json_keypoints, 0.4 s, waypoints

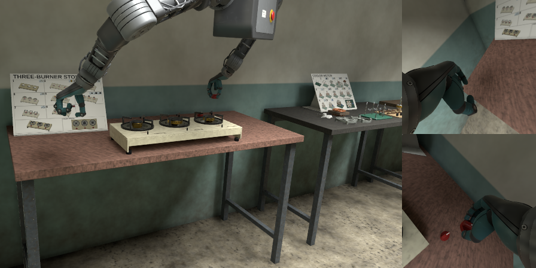R 287 -469 173, 0 -1 -100, 96 -27 0, 27, tips 16 26 124, 25 67 125, 6 69 125, -10 43 56. L 487 399 177, 0 -1 -100, -92 -39 0, 18, tips 17 -24 106, 17 -71 107, 6 -43 74, -10 -40 66. Base. Camera -439 1311 490, 39 -88 -27, -90 -42 6
{"right": {"points": [286.9, -468.4, 292.5, 264.1, -463.0, 172.6, 309.2, -475.6, 172.6], "thumb": [15.6, 25.9, 124.2], "index": [24.9, 66.6, 124.9], "middle": [6.4, 68.8, 124.9], "ring": [-10.2, 43.0, 55.9]}, "left": {"points": [486.1, 400.1, 296.6, 468.9, 391.7, 176.6, 504.4, 406.5, 176.6], "thumb": [16.7, -23.6, 106.3], "index": [17.2, -70.7, 107.1], "middle": [6.0, -43.4, 74.2], "ring": [-9.8, -40.2, 65.8]}, "base": [0.0, 0.0, 0.000]}

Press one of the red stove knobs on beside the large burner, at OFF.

{"right": {"points": [274.9, -364.5, 292.7, 258.9, -363.6, 172.7, 290.5, -365.1, 172.6], "thumb": [20.1, 59.8, 110.3], "index": [21.7, 50.0, 119.7], "middle": [5.4, 51.3, 118.0]}, "left": {"points": [486.3, 400.1, 296.6, 469.1, 391.6, 176.6, 504.6, 406.5, 176.7], "thumb": [16.7, -23.5, 106.3], "index": [17.2, -70.8, 107.2], "middle": [6.2, -43.2, 73.5], "ring": [-9.8, -40.2, 65.9]}, "base": [-0.1, 0.0, 0.000]}
